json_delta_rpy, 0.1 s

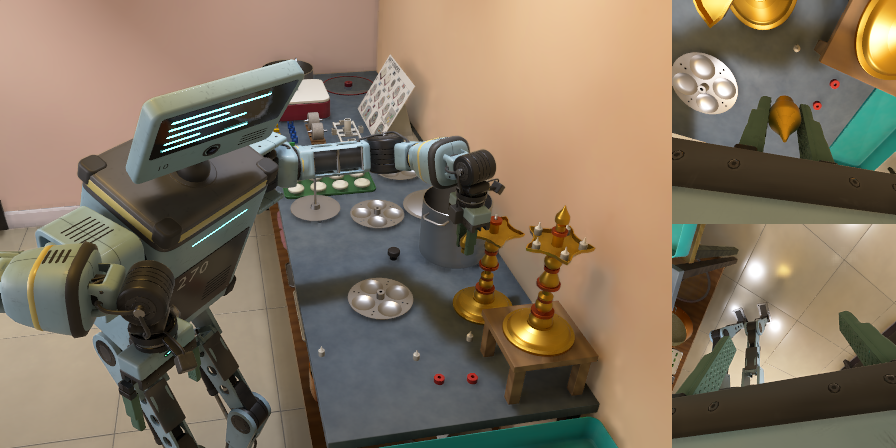R 373 -374 383, 0 0 -100, 0 -100 0, 110. L 545 409 286, 0 0 -100, 80 -60 0, 28. Base. Camera 994 -837 1169, -46 71 -54, 84 55 0

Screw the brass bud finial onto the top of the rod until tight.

{"left": {"position": {"x": 1.5, "y": 21.8, "z": 9.9}, "rotation": {"roll": 0.2, "pitch": -0.1, "yaw": 1.1}, "grip": 0.00}}
